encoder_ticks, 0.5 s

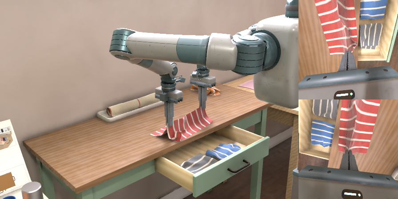R joints 82 28 -102 102 79 -76 -20, 571 -106 944, 0 0 -100, 99 12 0, 3. L joints 96 32 -123 112 83 -60 -3, 536 160 944, 0 0 -100, -99 -12 0, 2. Torso joints 838. Base. Camera -589 1182 1622, 73 -59 -34, -64 -77 -4
2981,2370,886,3214,2948,1182,1815,3,3138,2411,650,3318,2990,1363,2018,2,838,0,0,2048

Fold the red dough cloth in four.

3044,2407,916,3347,2999,1123,1956,5,3218,2432,680,3395,3056,1311,1978,2,840,0,0,2048
